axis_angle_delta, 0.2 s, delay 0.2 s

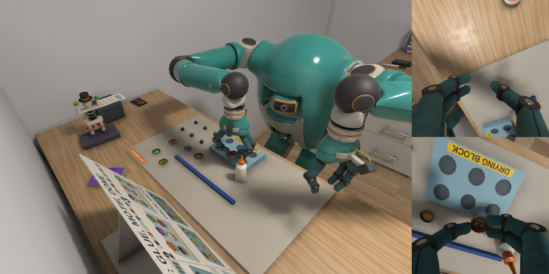R 449 43 58, -1 0 -100, -40 92 0, 22, tips 0 -23 129, 12 16 131, -12 16 130. L 428 319 118, -1 0 -100, 90 -44 -1, 34, tips 0 26 146, 12 -25 146, -12 -25 147. Base. Camera 880 442 557, -51 -63 -59, -75 66 -5

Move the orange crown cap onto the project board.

right position: 4.8 -5.2 -3.0; rotation: -0.24 0.93 0.30 0.1; gripper: 0.7; thumb: 0.0 0.3 -0.1; index: 0.0 -0.3 -0.1; middle: 0.0 -0.3 -0.1
left position: 0.0 0.0 0.0; gripper: 3.4; thumb: 0.0 0.0 0.1; index: 0.0 0.0 0.0; middle: 0.0 0.0 0.0
